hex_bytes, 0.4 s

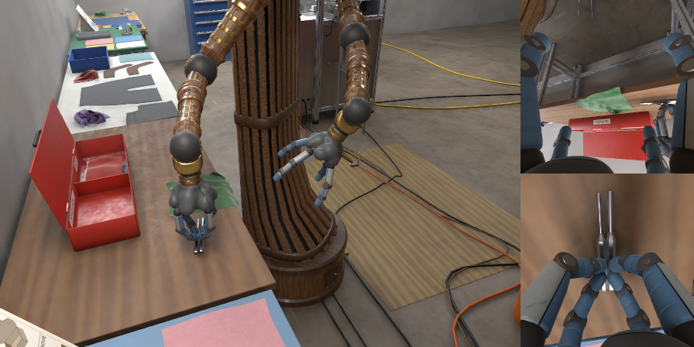R -203 715 882, 0 100 0, 75 0 -66, 8, tips 0 -15 177, 16 1 176, 0 13 176, -15 0 176. L 109 656 1085, -57 82 7, 48 40 -78, 195, tips 0 109 179, 110 0 179, 0 -110 179, -110 0 179. Base. Camera 1599, -2 51 86, 100 3 0

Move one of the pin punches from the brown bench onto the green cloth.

80D7FA74F800800800D4E8007698268AA7FB8388008B283375C7FF832800800800800800800000800800800800800800800800800800800800800800800
